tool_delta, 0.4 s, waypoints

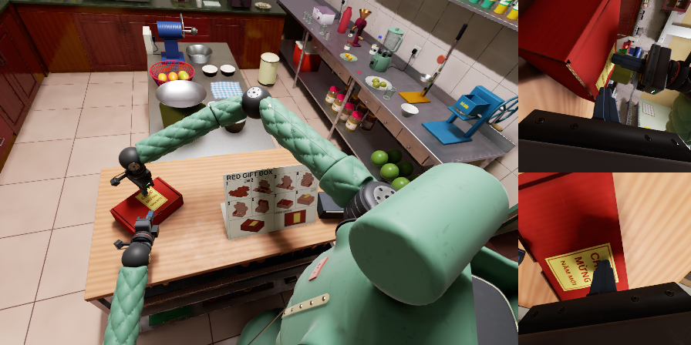R -378 917 636, -1 100 0, -81 -1 58, 0. L -317 902 522, -10 29 95, -3 -96 29, 0. Base. Camera 1006, 10 75 66, 99 -13 0

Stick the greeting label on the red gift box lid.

R500499505500500501500 L510481491500499500500 B500500500
